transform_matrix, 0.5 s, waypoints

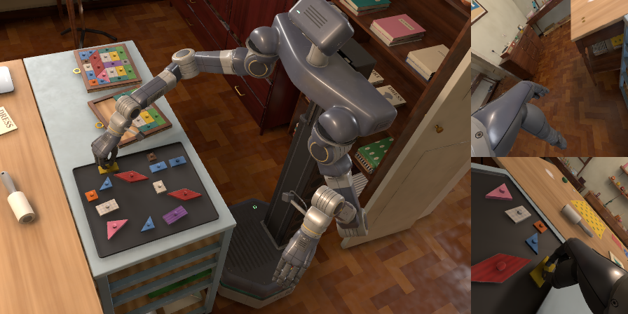R 645 -228 29, 0 0 -100, 95 31 0, 2, tips 15 35 125, 16 59 126, 6 43 72, -10 40 63, -21 39 57. L 310 420 170, 0 0 -100, -87 -50 0, 96, tips 15 12 123, 21 -106 124, 4 -106 125, -13 -107 122, -28 -104 102. Base. Camera 848 786 1296, -39 -52 -75, -88 46 14
right matrix: -0.314 0.949 -0.003 0.645 0.949 0.314 0.000 -0.228 0.001 -0.003 -1.000 0.029; gripper: 0.002; thumb: 0.015 0.035 0.125; index: 0.016 0.059 0.126; middle: 0.006 0.043 0.072; ring: -0.010 0.040 0.063; little: -0.021 0.039 0.057
left matrix: 0.501 -0.865 -0.004 0.310 -0.865 -0.501 0.002 0.420 -0.003 0.002 -1.000 0.170; gripper: 0.096; thumb: 0.015 0.012 0.123; index: 0.021 -0.106 0.124; middle: 0.004 -0.106 0.125; ring: -0.013 -0.107 0.122; little: -0.028 -0.104 0.102
base: 0.000 0.000 0.000

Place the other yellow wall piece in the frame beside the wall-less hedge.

right matrix: -0.211 0.977 0.001 0.629 0.977 0.211 0.001 -0.251 0.001 0.001 -1.000 0.068; gripper: 0.000; thumb: 0.016 0.043 0.122; index: 0.017 0.051 0.123; middle: 0.006 0.044 0.067; ring: -0.010 0.040 0.059; little: -0.021 0.040 0.053
